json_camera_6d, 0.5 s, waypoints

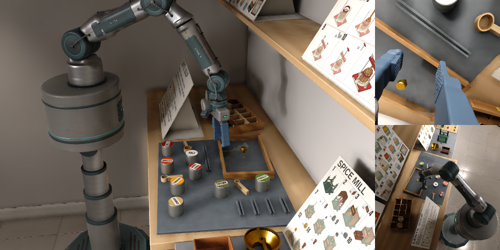R 127 54 1629, 3 90 44, -35 -40 84, 62. Base. Camera 847, -4 -90 -43
{"arm": {"position": [0.127, 0.054, 1.629], "rotation": [-0.935, 0.183, -0.305, -0.355, -0.402, 0.844], "gripper": 0.062}, "base": [0.000, 0.000, 0.000]}

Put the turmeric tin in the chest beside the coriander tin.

{"arm": {"position": [0.001, 0.133, 1.482], "rotation": [-0.671, 0.344, -0.657, -0.741, -0.275, 0.612], "gripper": 0.062}, "base": [0.000, 0.000, 0.000]}
